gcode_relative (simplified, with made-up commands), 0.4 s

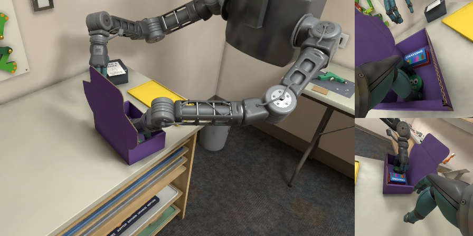R 606 -282 957, 4 4 -100, 60 80 6, 72, tips 15 3 125, 22 90 126, 4 90 125, -13 91 122. L 638 -24 838, 0 0 -100, -31 95 0, 51, tips 15 -13 124, 21 -78 125, 4 -79 125, -12 -73 122. Base. Camera 1106 613 1577, -57 -55 -61, -73 67 8

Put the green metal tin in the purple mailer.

T1 G91 G1 X0.0 Y0.0 Z0.0 A0.0 B0.0 C0.0 S72.4
T2 G91 G1 X0.1 Y-0.4 Z0.4 A0.0 B0.0 C0.0 S72.4
T2 M100 (thumb) -0.1 9.7 0.1
T2 M100 (index) 0.0 -8.0 0.1
T2 M100 (middle) 0.0 -9.4 0.1
T2 M100 (ring) 0.0 -12.7 0.1
